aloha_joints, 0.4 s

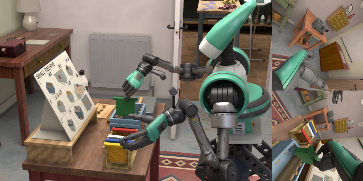R joints 69 36 -52 113 68 -67 -41, 522 -5 220, 57 5 -82, -7 100 1, 6, tips 15 32 124, 15 62 125, 7 45 63, -10 42 56, -22 42 51. L joints 1 24 65 143 37 -88 108, 356 537 334, 98 -5 -17, 2 -92 39, 96, tips 15 12 123, 21 -106 124, 4 -106 125, -13 -107 122, -28 -104 102. Torso joints 222. Base. Camera -2 1733 952, 25 -90 -36, -96 -26 0
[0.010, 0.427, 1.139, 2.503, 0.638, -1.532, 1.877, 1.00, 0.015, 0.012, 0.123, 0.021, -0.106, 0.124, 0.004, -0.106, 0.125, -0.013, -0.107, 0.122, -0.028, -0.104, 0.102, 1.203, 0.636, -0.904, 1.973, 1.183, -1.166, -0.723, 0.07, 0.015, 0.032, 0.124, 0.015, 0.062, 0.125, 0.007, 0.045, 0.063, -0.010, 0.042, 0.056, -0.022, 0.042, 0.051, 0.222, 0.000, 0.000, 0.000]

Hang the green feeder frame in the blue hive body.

[0.010, 0.426, 1.139, 2.504, 0.638, -1.532, 1.877, 1.00, 0.015, 0.012, 0.123, 0.021, -0.106, 0.124, 0.004, -0.106, 0.125, -0.013, -0.107, 0.122, -0.028, -0.104, 0.102, 1.152, 0.653, -0.918, 1.982, 1.158, -1.116, -0.752, 0.00, 0.016, 0.044, 0.121, 0.017, 0.052, 0.123, 0.007, 0.045, 0.063, -0.010, 0.042, 0.056, -0.021, 0.042, 0.050, 0.222, 0.000, 0.000, 0.000]
